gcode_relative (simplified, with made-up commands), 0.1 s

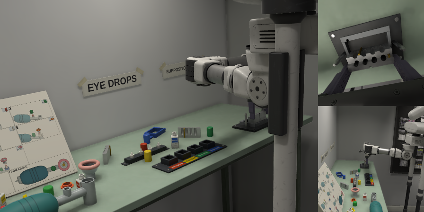R 589 -460 56, -3 1 -100, 0 -100 -1, 89. Base. Camera -300 870 485, 73 -64 -23, -67 -74 -8

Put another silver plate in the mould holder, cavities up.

G91 G1 X0.0 Y0.0 Z-2.4 A0.0 B0.0 C0.0 S78.2
